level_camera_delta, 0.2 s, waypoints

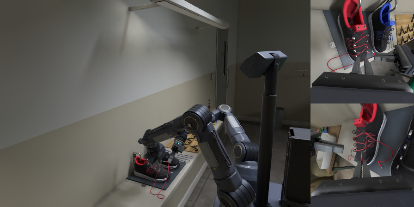R 57 617 1140, -51 70 -50, 1 59 81, 4. L -6 585 1074, 17 85 50, 68 -47 57, 12. Base. Camera 719, -1 23 97, 100 4 0

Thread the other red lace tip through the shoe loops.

R500504506509488509496 L499499497496514510500 B500500500
